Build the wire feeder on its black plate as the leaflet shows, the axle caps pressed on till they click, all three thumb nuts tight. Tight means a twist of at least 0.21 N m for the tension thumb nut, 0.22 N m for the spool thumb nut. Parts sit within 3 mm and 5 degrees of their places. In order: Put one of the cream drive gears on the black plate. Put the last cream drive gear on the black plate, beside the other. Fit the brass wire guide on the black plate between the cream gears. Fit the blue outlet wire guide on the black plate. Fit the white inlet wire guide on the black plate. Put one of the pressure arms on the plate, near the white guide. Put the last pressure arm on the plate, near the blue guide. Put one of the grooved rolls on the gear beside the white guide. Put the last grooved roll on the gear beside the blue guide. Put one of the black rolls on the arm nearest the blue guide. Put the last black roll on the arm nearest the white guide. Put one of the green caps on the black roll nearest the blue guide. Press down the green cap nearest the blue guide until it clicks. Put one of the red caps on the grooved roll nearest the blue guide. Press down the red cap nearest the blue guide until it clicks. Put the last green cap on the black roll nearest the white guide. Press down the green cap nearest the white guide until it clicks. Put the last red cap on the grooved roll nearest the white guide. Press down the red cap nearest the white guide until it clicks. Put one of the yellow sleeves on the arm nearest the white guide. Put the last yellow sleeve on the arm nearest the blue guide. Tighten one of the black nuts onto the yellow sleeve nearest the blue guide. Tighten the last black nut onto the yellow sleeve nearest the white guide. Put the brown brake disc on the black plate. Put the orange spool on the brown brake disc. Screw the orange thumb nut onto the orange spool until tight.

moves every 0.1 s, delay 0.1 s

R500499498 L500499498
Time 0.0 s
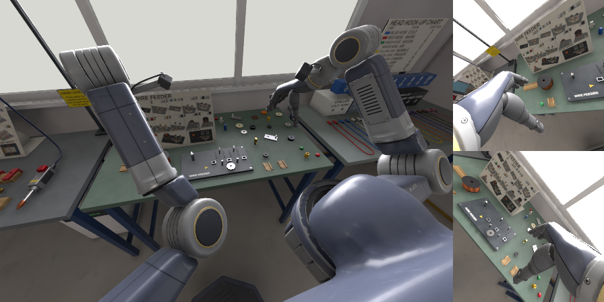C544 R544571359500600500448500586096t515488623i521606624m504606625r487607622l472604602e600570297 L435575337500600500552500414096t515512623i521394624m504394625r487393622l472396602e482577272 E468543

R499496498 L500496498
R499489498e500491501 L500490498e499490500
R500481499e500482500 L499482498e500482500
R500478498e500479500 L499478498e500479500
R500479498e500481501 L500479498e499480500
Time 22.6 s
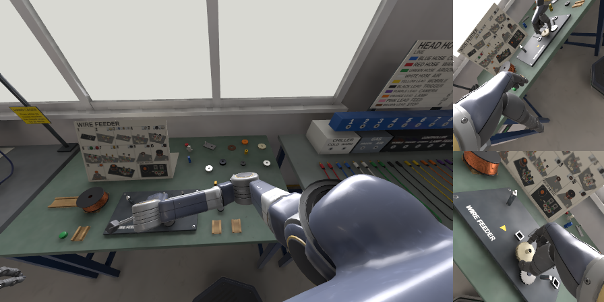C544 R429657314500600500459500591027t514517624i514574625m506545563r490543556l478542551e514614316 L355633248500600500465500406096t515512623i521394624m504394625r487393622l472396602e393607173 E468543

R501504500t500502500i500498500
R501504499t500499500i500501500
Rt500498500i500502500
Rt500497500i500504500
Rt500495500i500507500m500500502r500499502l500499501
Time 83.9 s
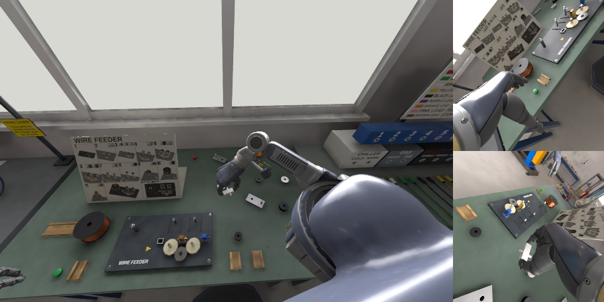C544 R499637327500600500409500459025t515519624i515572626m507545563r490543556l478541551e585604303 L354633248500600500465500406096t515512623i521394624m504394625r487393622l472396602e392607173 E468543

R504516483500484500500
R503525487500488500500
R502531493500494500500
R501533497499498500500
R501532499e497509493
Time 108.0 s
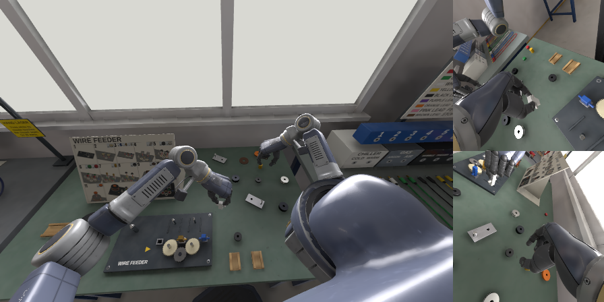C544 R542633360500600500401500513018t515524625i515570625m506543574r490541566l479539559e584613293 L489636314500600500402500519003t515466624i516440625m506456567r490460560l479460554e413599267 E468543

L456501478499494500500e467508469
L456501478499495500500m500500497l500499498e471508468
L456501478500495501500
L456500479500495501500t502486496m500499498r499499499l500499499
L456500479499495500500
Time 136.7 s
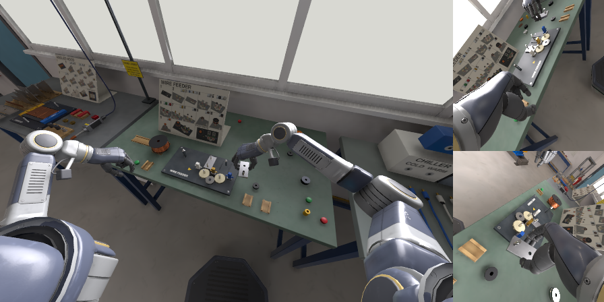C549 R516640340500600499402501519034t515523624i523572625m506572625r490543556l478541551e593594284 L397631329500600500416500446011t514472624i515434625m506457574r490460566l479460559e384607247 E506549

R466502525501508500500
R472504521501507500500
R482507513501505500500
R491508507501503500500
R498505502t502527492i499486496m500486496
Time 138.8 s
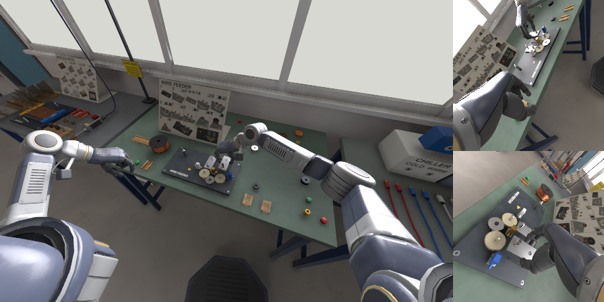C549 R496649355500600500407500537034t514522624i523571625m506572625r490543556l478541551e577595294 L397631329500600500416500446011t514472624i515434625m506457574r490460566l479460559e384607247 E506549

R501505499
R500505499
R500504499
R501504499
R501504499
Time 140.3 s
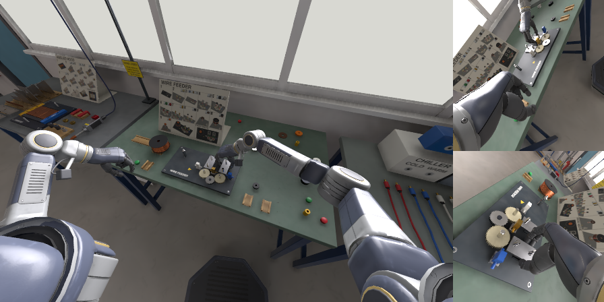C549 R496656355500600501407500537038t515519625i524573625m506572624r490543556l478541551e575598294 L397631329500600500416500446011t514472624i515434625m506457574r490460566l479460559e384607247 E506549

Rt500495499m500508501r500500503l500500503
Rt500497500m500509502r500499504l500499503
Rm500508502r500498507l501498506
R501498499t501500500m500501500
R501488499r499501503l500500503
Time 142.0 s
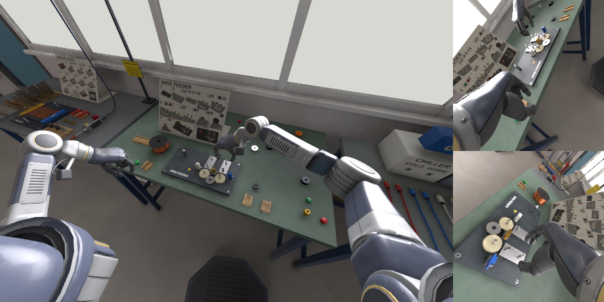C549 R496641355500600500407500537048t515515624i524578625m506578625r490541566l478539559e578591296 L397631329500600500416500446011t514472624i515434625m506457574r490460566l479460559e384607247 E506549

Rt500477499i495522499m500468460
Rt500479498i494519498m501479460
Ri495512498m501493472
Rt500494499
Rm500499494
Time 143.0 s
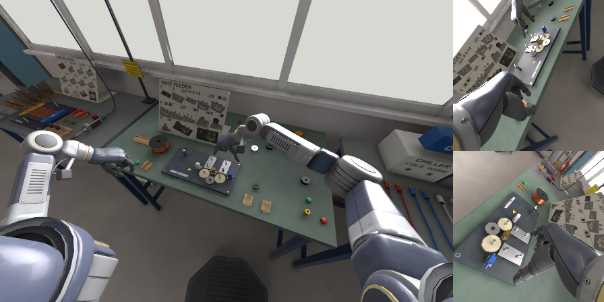C549 R497637356500600500407500537072t515488623i515604624m506544575r490541566l478539559e579589296 L397631329500600500416500446011t514472624i515434625m506457574r490460566l479460559e384607247 E506549

R538501527500513501500t500514501i500488501e510497497
R541505529500514500500t500513500
R540506530500514500500t500513500i500492499
R540507530501514500500t500512500i500491499
R539507529501514500500t500506500i500491500
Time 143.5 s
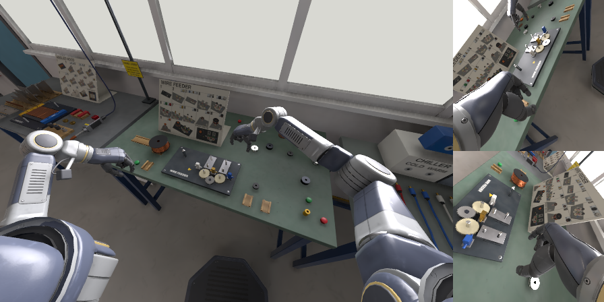C549 R513637369500600500417500556047t515505624i515590626m506544575r490541566l478539559e583588294 L397631329500600500416500446011t514472624i515434625m506457574r490460566l479460559e384607247 E506549

R539508528500514500500t500504500
R535513525500512500500t500505500i500494500m500500499e495498503
R527519519501509500500t500501500i500499500
R517521512501506499500t500505499i500494499
R508518505t500498500i500502500
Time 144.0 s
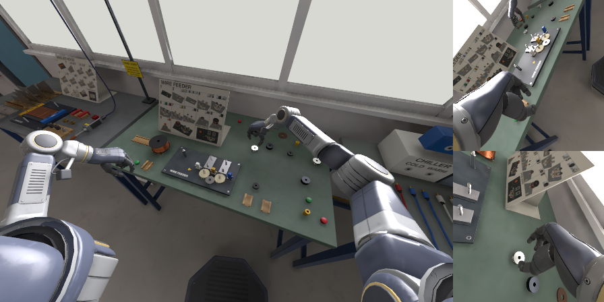C549 R534643384499600500433500574031t515515624i515578626m506544574r490541566l478539559e582588295 L397631329500600500416500446011t514472624i515434625m506457574r490460566l479460559e384607247 E506549

R502511500t500498500m500500501
R501504498
hold
R501500499
hold
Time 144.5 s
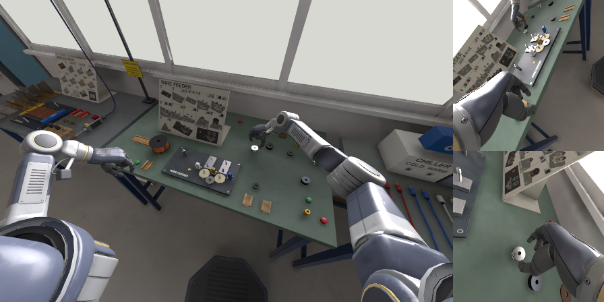C549 R537650387500600500436500577033t515514624i515579625m506544575r490541566l478539559e580590295 L397631329500600500416500446011t514472624i515434625m506457574r490460566l479460559e384607247 E506549

hold
R500510498
R500520498
R501521499500500501500
R501516499t500505500i500496500
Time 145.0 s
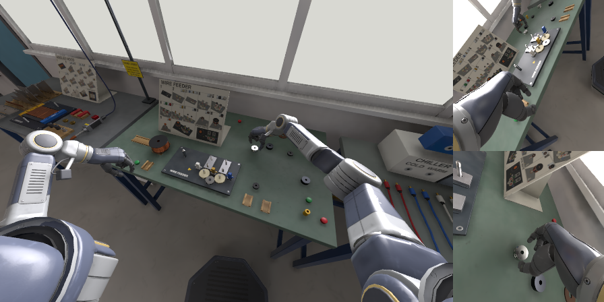C549 R537655387500600500436500577033t515514624i515580625m506544575r490541566l478539559e578593295 L397631329500600500416500446011t514472624i515434625m506457574r490460566l479460559e384607247 E506549

R501510498t500512500i500488500
R500504498t500512500
Rt500501500i500498500
Rt501505499i501494499m500500499r500500499l501500499
Rt501514496i501486496m500500497r500500497l501500498
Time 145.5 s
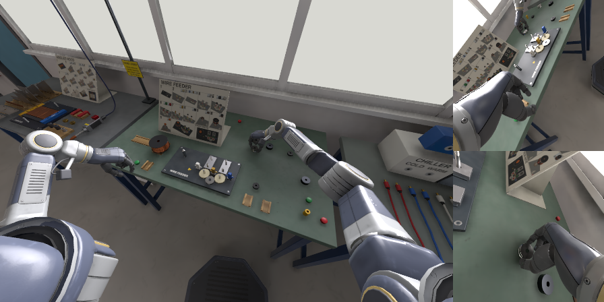C549 R537660387499600500436500577022t515522625i515572626m506544575r490541566l478539559e576595295 L397631329500600500416500446011t514472624i515434625m506457574r490460566l479460559e384607247 E506549

Rt502521495i502479494l501500497
Rm500500497r500500497
Rt502522494i503479494m500500497r500500497l501500498
Rm500500497l500500498
Rm500500497r500500497l500500498
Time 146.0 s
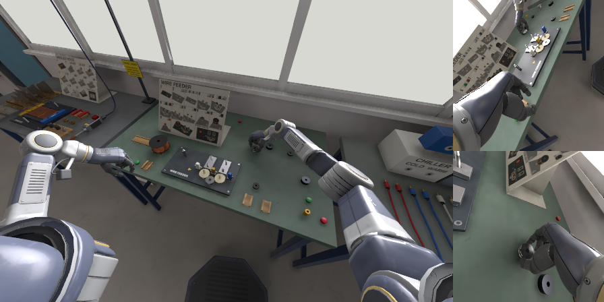C549 R537660387499600500436500577020t515523624i515571625m506544570r490540561l479540556e576595295 L397631329500600500416500446011t514472624i515434625m506457574r490460566l479460559e384607247 E506549

hold
R501498499m500500497r500501497l500501498
hold
Rt501521495m500500497r500501498l500501498
hold
Rm500501497r500501498l500501498
R501492498
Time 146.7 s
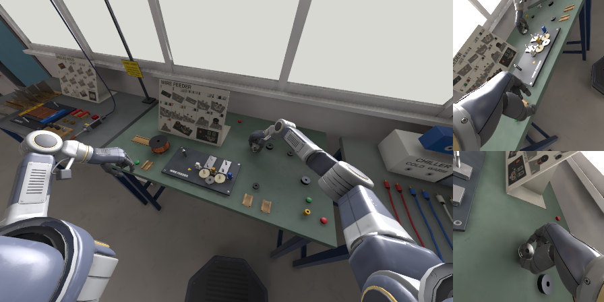C549 R537660387499600500436500577020t515523624i515571625m506544565r490541557l478541552e576595295 L397631329500600500416500446011t514472624i515434625m506457574r490460566l479460559e384607247 E506549

R501479498
R497467496e512485502
R492457493500498500500e514481501
R482461486500495500500e510485501
R470473479500491500500e505492500
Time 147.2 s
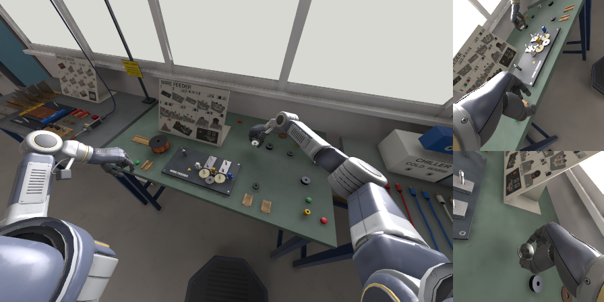C549 R535647385499600500435500576020t515523624i516571625m506545563r490542556l478542551e581589294 L397631328500600500416500446011t514472624i515434625m506457574r490460566l479460559e384607247 E506549

R463486474500489500500e500498501
R459495472500489500500e496502502
R458499472500488500500e492503503
R458500471500488500500e490504503
R459500471500488501500e489503504
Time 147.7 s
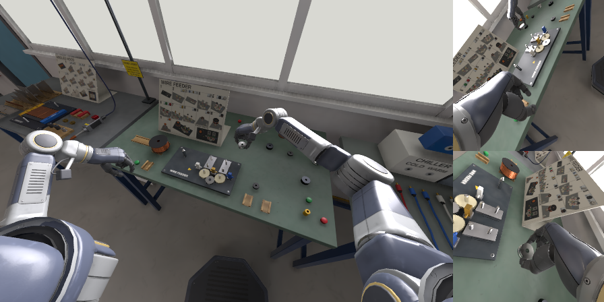C549 R514640372500600501421500562020t515523624i516571625m506545563r490542556l478542551e582588295 L397631329500600500416500446011t514472624i515434625m506457574r490460566l479460559e384607247 E506549

R459500471499488501500
R459499472499488500500
R458499472500488500500
R459500472500488500500
R459500471500489501500e479499507
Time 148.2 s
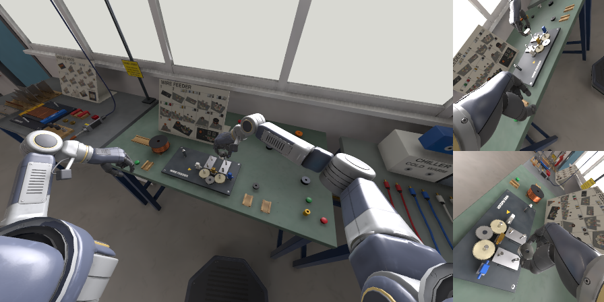C549 R493640359500600500410500544020t515523624i516571625m506545563r490542556l478542551e574590298 L397631329500600500416500446011t514472624i515434625m506457574r490460566l479460559e384607247 E506549

R462503473500490501500
R469508478500491500500
R479512485500493500500
R490513492
R497510496
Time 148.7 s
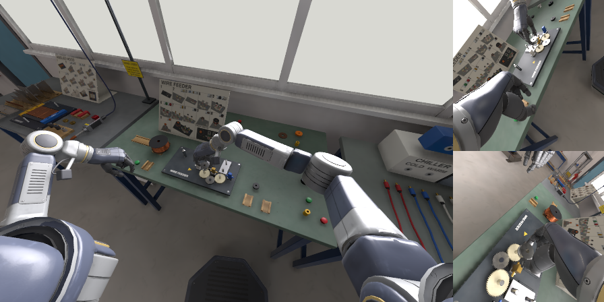C549 R472644345500600500403500524020t515523624i516571625m506545563r490542556l478542551e563591300 L397631329500600500416500446011t514472624i515434625m506457574r490460566l479460559e384607247 E506549

hold
hold
hold
R501499499
R501500500
hold
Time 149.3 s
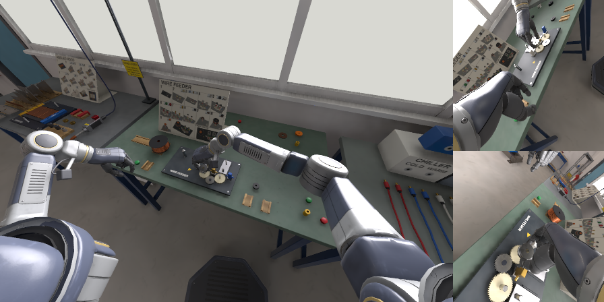C549 R471647344500600500403500524020t515523624i515571625m506545563r490542556l478542551e562593299 L397631329500600500416500446011t514472624i515434625m506457574r490460566l479460559e384607247 E506549

R501502500
R501504499
R501504499
R501504499
R501504498
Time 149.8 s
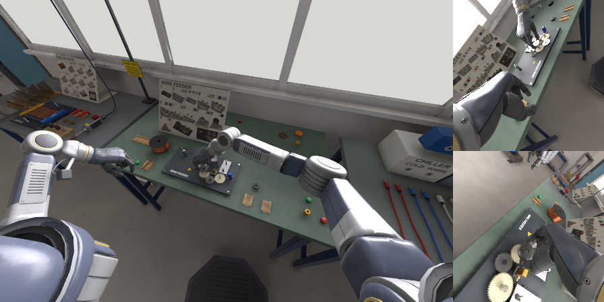C549 R471649345500600500403500524020t515523624i516571625m506545563r490542556l478542551e562594299 L397631329500600500416500446011t514472624i515434625m506457574r490460566l479460559e384607247 E506549

R501504498
R501504499
R501505499
R501504499
R501504499t502516496i502484496r500501500
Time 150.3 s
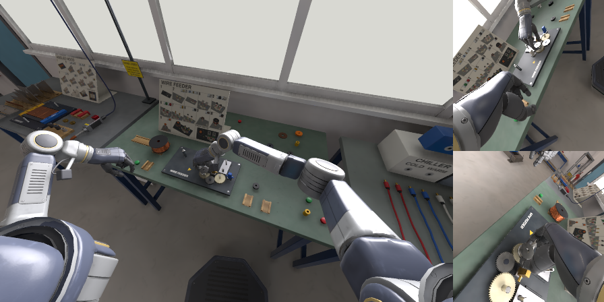C549 R471652345500600500403500524020t515523624i515571625m506545563r490542556l478542551e561596298 L397631329500600500416500446011t514472624i515434625m506457574r490460566l479460559e384607247 E506549

R501505499t500506499i500495499
R501504499t500499500i500501500r500499500
R501502499t500498500i500502500r500499500
Rt500497500i501503500
Rt500496500i500504500
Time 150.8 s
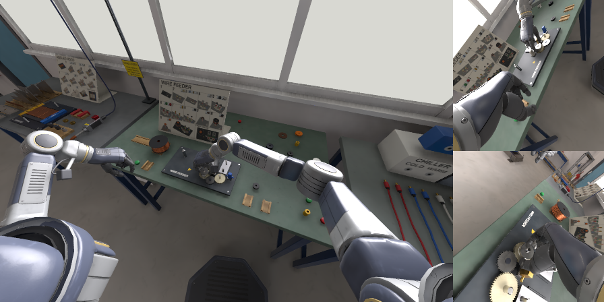C549 R471655345500600500403500524023t515521624i515573625m506545563r490542556l478542551e561597298 L397631329500600500416500446011t514472624i515434625m506457574r490460566l479460559e384607247 E506549

Rt500495500i500504500m500499505r500499502l500499503
Rt500497500m500499506r500499506
R501497499m500500506r500499505l501498506e501495502
R501485498m500500506l501499503
R503472499m500500505r500500505
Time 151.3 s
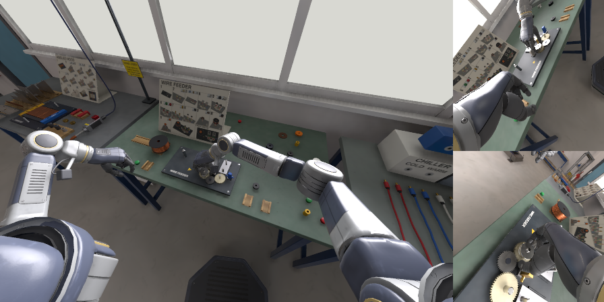C549 R471654345500600500403500524030t515516624i515577625m506544568r491540561l478540554e561596298 L397631329500600500416500446011t514472624i515434625m506457574r490460566l479460559e384607247 E506549

R514467501500502500500m500499504l500500502
R528469502500505500500t500498500i500502500m500500502
R542481505500507500500e534494493
R550494506500508500500l500500502e537499488
R553500506500509500500e537502484
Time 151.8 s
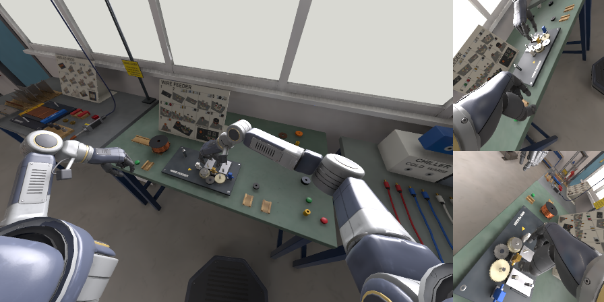C549 R482640346500600500405500531031t515515624i515579625m506544574r491540565l478539558e573591298 L397631329500600500416500446011t514472624i515434625m506457574r490460566l479460559e384607247 E506549

R553500506500510500500e534503482
R553500506500510500500e531504480
R553500506499509500500e529503479
R553500506499509500500e526502479
R553500506500509499500e524501479
